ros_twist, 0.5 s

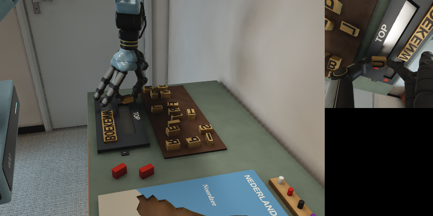R 508 387 64, -9 -2 -100, -96 -27 9, 36, tips 0 -31 176, 30 111 168, 0 29 177, -30 109 169. Camera 285 -516 536, 32 81 -50, 93 -37 1

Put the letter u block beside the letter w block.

twist: {linear: {x: -0.122, y: -0.004, z: -0.006}, angular: {x: 0.00, y: 0.07, z: -0.69}}
gripper: {position: 0.022}
thumb: {thumb_x: 0.000, thumb_y: 0.000, thumb_z: 0.000}
index: {index_x: 0.000, index_y: 0.000, index_z: 0.000}
middle: {middle_x: 0.000, middle_y: 0.000, middle_z: 0.000}
ring: {ring_x: 0.000, ring_y: 0.000, ring_z: 0.000}
